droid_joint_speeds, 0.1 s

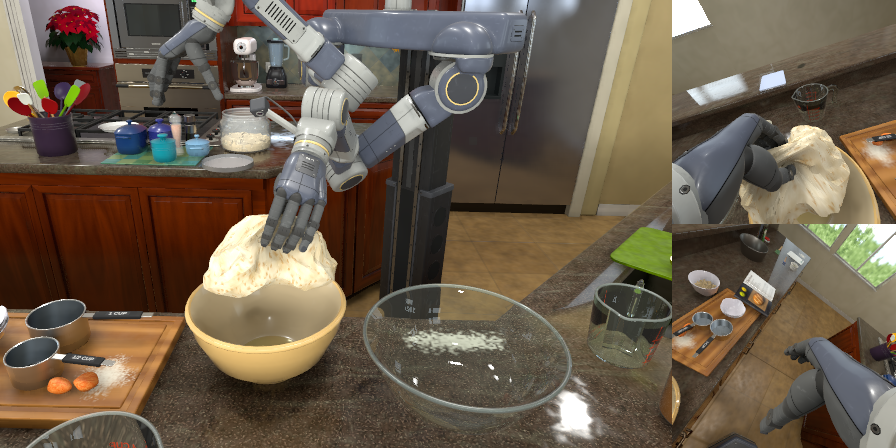R joints -56 92 49 81 -91 -99 20, 531 -97 1329, 0 14 -99, 71 -70 -10, 96, tips 15 -12 123, 21 106 124, 4 106 125, -13 107 122, -28 104 102. L joints -47 53 58 102 -49 -74 25, 586 226 1165, 38 -15 -91, -61 -78 -13, 19, tips 13 -27 124, 21 -60 125, 5 -61 126, -12 -69 121, -29 -105 101. Torso joints 730. Camera 982 764 1479, -65 -65 -40, -71 70 2

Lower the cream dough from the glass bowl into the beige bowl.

[0.00, -0.01, 0.00, 0.01, 0.00, 0.00, 0.00, 0.00, 0.000, 0.000, 0.000, 0.000, 0.000, 0.000, 0.000, 0.000, 0.000, 0.000, 0.000, 0.000, 0.000, 0.000, 0.000, -0.15, -0.53, 0.28, -0.19, 0.33, 0.42, 0.25, 0.96, 0.000, 0.000, 0.000, 0.000, 0.000, 0.000, 0.000, 0.000, 0.000, 0.000, 0.000, 0.000, 0.000, 0.000, 0.000, 0.003]
